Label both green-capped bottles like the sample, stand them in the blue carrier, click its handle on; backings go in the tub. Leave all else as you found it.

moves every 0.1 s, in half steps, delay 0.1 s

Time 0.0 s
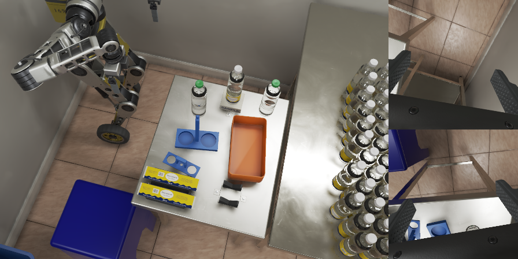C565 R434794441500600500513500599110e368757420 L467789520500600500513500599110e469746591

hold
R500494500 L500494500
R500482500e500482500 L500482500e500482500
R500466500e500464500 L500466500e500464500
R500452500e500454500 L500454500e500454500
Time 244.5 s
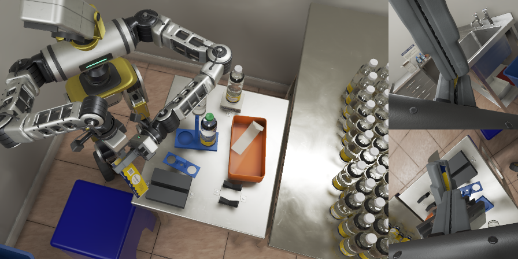C565 R450755350515598486427521565000e376732360 L445759339433500426453577543002e524761438

hold
hold
hold
hold
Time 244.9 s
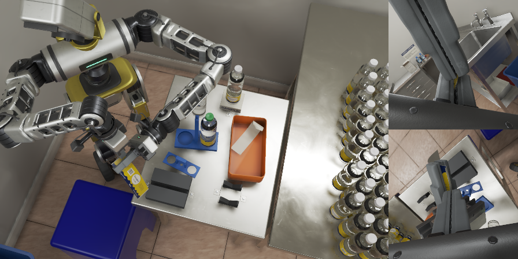C565 R450755350515598486427521565000e376732360 L445759339433500426453577543002e524761438

hold
hold
hold
hold
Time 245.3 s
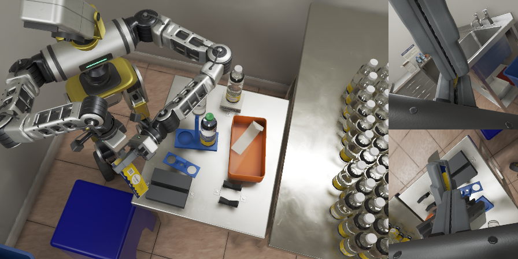C565 R450755350515598486427521565000e376732360 L445759339433500426453577543002e524761438

hold
hold
hold
hold
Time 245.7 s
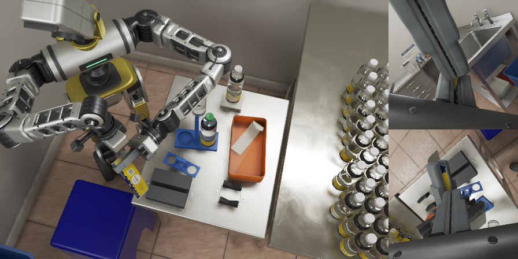C565 R450755350515598486427521565000e376732360 L445759339433500426453577543002e524761438

hold
hold
hold
hold
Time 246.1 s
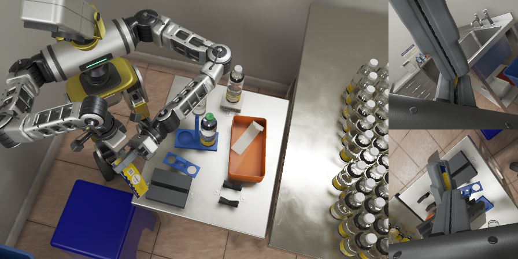C565 R450755350515598486427521565000e376732360 L445759339433500426453577543002e524761438

hold
hold
hold
hold
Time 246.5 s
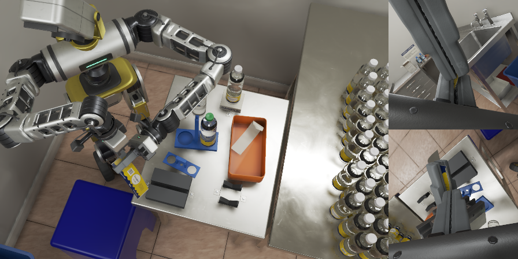C565 R450755350515598486427521565000e376732360 L445759339433500426453577543002e524761438

hold
hold
hold
hold
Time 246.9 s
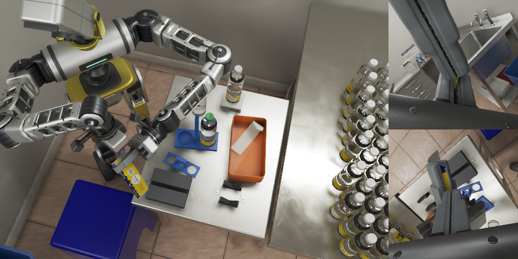C565 R450755350515598486427521565000e376732360 L445759339433500426453577543002e524761438

hold
hold
hold
hold
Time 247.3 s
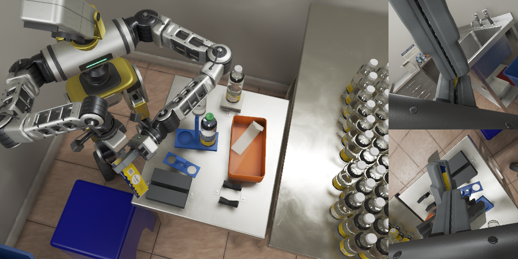C565 R450755350515598486427521565000e376732360 L445759339433500426452577543002e524761438

hold
R500502498485500482500
R500502498468500464500
R498500498459500456500
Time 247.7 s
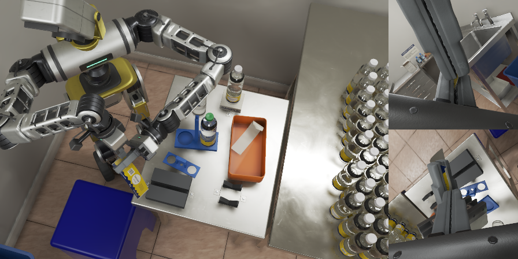C565 R450756349523595479429532563000e373732359 L445759338433500426452577543002e524761438

R498500500457500454500
R500502500456500452500e422526494
R500504500458500452500
R500502498458500452500
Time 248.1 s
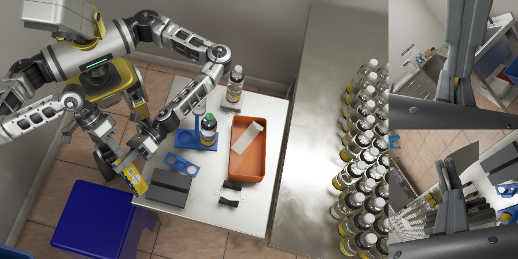C565 R450756350556565449451576544000e353739356 L445759338433500426453577543002e524761438

R500502498457500454500
R500504500459500456500
R500502500463500459500
R500500500473500470500
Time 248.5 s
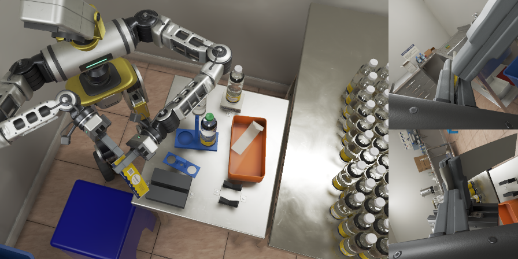C565 R450756350571531436477595520000e346746355 L445758339433500426453577543002e524761438

R502500500483500482500
R502498500491500491500
hold
hold
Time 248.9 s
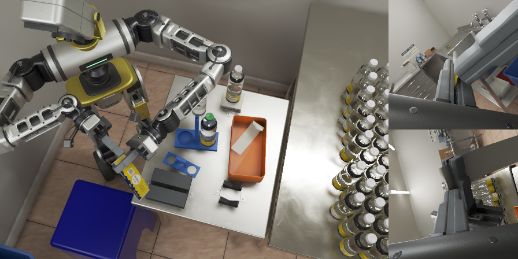C565 R450756350574514434489599509000e345753354 L445758339433500426452577543002e524761438

hold
hold
hold
hold
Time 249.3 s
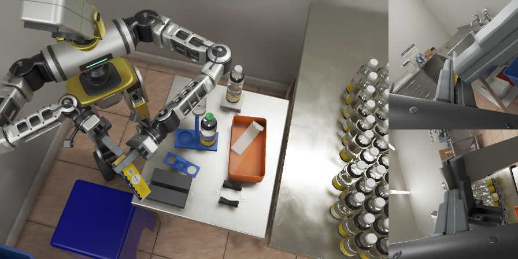C565 R450756350574514434489599509000e345753354 L445759339433500426452577543002e524761438

hold
hold
hold
hold
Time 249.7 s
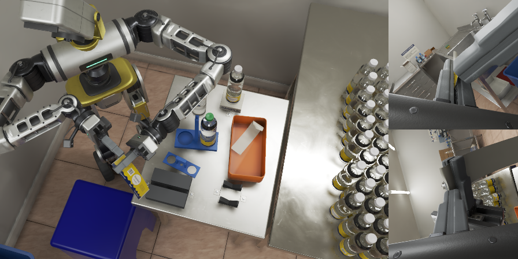C565 R450756350574514434489599509000e345753354 L445759339433500426452577543002e524761438

R500500500500500500514
hold
hold
hold
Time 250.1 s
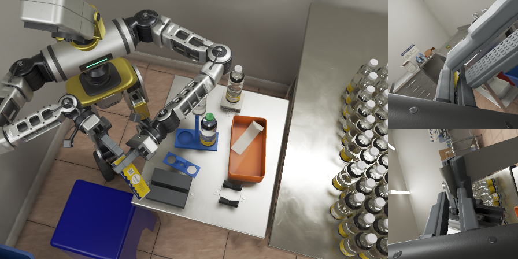C565 R450756350574514434489599509014e345753354 L445759339433500426452577543002e524761438

R500502500503500504500
R500502498510500513500
R502500498522500523500
R502500498534500535500
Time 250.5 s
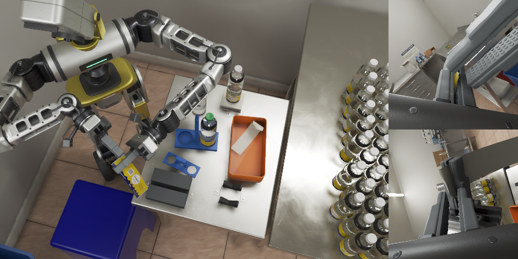C565 R450756349572523435483597515014e345751354 L445759339433500426452577543002e524761438

R502498498539500545500e524440511
R500498500544500548500
R499498504543500544500
R499500506534500535500
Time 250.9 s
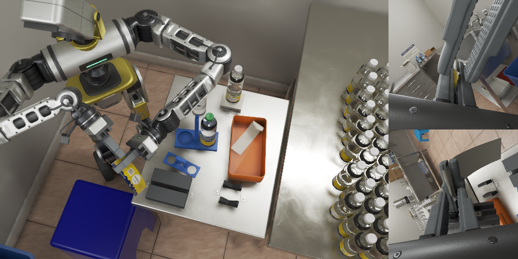C565 R450756349556566449451576544014e352738356 L445759339433500426452577543002e524761438

R499500504524500525500
R498500502512500514500
hold
hold
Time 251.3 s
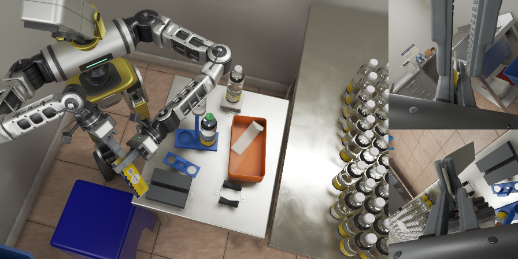C565 R450755350547577457442564551014e357736357 L445759339433500426452577543002e524761438

hold
hold
hold
hold
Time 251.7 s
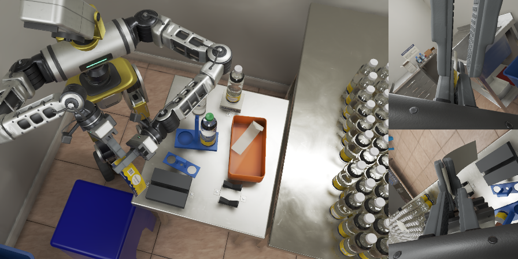C565 R450755350547577457443564551014e357736357 L445759339433500426452577543002e524761438

hold
hold
hold
hold
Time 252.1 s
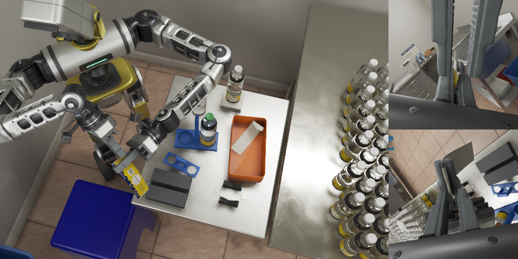C565 R450755350547577457443564551014e357736357 L445759339433500426452577543002e524761438

hold
hold
hold
hold
